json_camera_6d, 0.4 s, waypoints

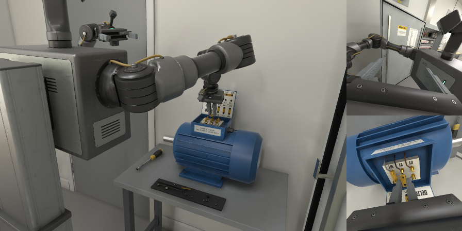R 192 -12 1175, 15 81 57, -90 -13 41, 13. L -208 -315 961, 53 36 -77, -85 22 -48, 110. Base. Camera 701, 2 -94 -33
{"right": {"position": [0.192, -0.012, 1.175], "rotation": [-0.409, 0.574, -0.710, -0.901, -0.130, 0.414], "gripper": 0.013}, "left": {"position": [-0.208, -0.315, 0.961], "rotation": [0.004, -0.908, -0.418, -0.850, 0.217, -0.480], "gripper": 0.110}, "base": [0.000, 0.000, 0.000]}

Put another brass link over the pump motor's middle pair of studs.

{"right": {"position": [0.193, -0.010, 1.176], "rotation": [-0.408, 0.574, -0.709, -0.901, -0.128, 0.415], "gripper": 0.009}, "left": {"position": [-0.208, -0.315, 0.960], "rotation": [0.004, -0.908, -0.419, -0.850, 0.217, -0.479], "gripper": 0.110}, "base": [0.000, 0.000, 0.000]}
